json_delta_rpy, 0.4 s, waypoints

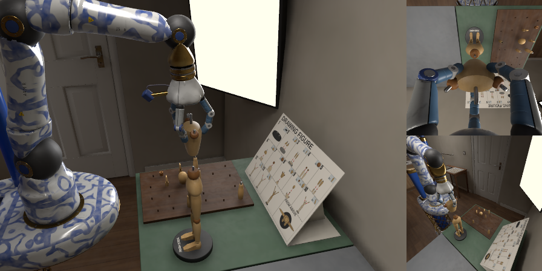R 446 -43 427, 5 0 -100, 50 86 3, 52, tips 0 -31 146, 29 18 146, -32 19 146. Base. Camera 334 -773 828, 18 85 -49, 98 -21 -2

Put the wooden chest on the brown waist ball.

{"arm": {"position": {"x": 0.3, "y": 0.6, "z": -6.2}, "grip": 0.26, "thumb": {"thumb_x": -1.0, "thumb_y": 9.6, "thumb_z": -3.2}, "index": {"index_x": -17.9, "index_y": -4.1, "index_z": -6.0}, "middle": {"middle_x": 21.9, "middle_y": -10.3, "middle_z": -7.9}}, "base": {"forward": 0.0, "left": -0.2, "turn_left": 0.0}}
